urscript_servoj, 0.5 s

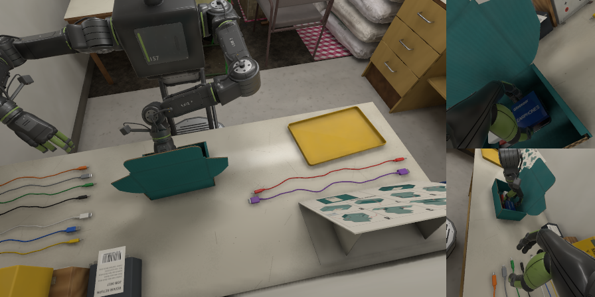R joints 134 90 -123 109 -66 70 144, 389 -374 171, 0 0 -100, 60 80 -1, 49, tips 15 15 125, 24 79 125, 6 79 126, -10 40 66, -22 39 59. L joints 89 7 -101 95 50 -81 98, 494 -59 46, 0 -1 -100, -100 -5 0, 55, tips 15 -12 124, 24 -82 125, 7 -81 125, -10 -43 56, -22 -42 51. Torso joints 352. Base. Camera 870 105 755, -52 5 -85, 17 98 -5
servoj([2.3457, 1.5761, -2.1498, 1.8968, -1.1480, 1.2268, 2.5149]) # right
rq_move(124) # right
set_thumb([0.015, 0.015, 0.125]) # right
set_index([0.024, 0.079, 0.125]) # right
set_middle([0.006, 0.079, 0.126]) # right
set_ring([-0.010, 0.040, 0.066]) # right
set_little([-0.022, 0.039, 0.059]) # right
servoj([1.5465, 0.1291, -1.7636, 1.6587, 0.8713, -1.4191, 1.7034]) # left
rq_move(110) # left
set_thumb([0.015, -0.012, 0.124]) # left
set_index([0.024, -0.082, 0.125]) # left
set_middle([0.007, -0.081, 0.125]) # left
set_ring([-0.010, -0.043, 0.056]) # left
set_little([-0.022, -0.042, 0.051]) # left
set_torso([0.352])
set_base([0.000, 0.000, 0.0000])

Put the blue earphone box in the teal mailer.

servoj([2.3454, 1.5834, -2.1469, 1.9067, -1.1528, 1.2136, 2.5140]) # right
rq_move(122) # right
set_thumb([0.015, 0.014, 0.124]) # right
set_middle([0.006, 0.080, 0.126]) # right
set_little([-0.021, 0.039, 0.060]) # right
servoj([1.5408, 0.1279, -1.7667, 1.6547, 0.8676, -1.4165, 1.7025]) # left
rq_move(146) # left
set_thumb([0.015, -0.011, 0.124]) # left
set_index([0.024, -0.081, 0.125]) # left
set_middle([0.007, -0.080, 0.125]) # left
set_ring([-0.010, -0.043, 0.055]) # left
set_little([-0.021, -0.041, 0.052]) # left
set_base([0.000, 0.000, -0.0002])
